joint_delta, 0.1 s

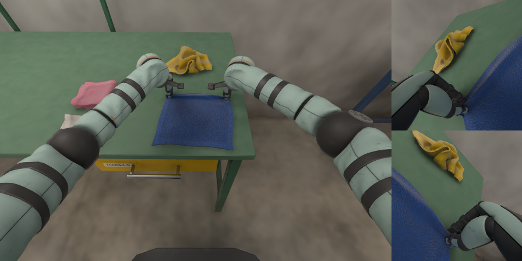R joints 73 27 -59 55 58 -70 72, 691 -117 834, 0 0 -100, 100 -7 0, 0, tips 13 30 105, 18 42 105, 2 40 105. L joints 67 16 -32 49 45 -72 49, 701 101 836, 0 0 -100, -100 7 0, 0, tips 13 -31 106, 18 -42 105, 5 -43 107. Torso joints 226. Base. Head 0 45. Camera 148 0 1341, 60 0 -80, 0 -100 0

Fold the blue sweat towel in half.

R494521504551494475530500t503531484i497479489m503490494 L482513504556497470524500t503465482i496522487m499513493 B500500500 E500501
